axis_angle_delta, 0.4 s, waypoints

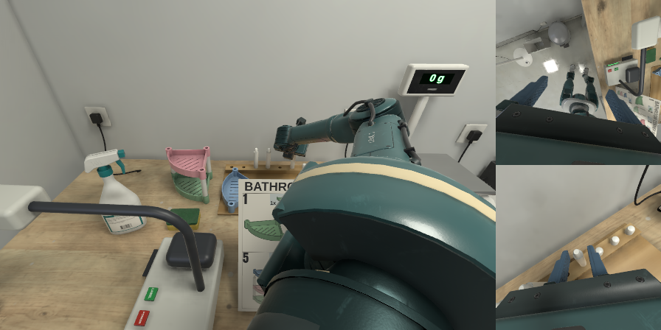R 322 -824 104, 9 -75 -66, -99 -12 0, 34. L 403 106 516, 0 0 -100, 0 -100 0, 110. Base. Head -58 34. Camera 76 -75 567, 43 -70 -57, -85 -52 0

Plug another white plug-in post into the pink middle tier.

right position: 0.1 -0.8 -2.3; rotation: 0.44 -0.89 0.10 0.5
left position: 0.0 0.0 0.0
head: 0.1 0.0
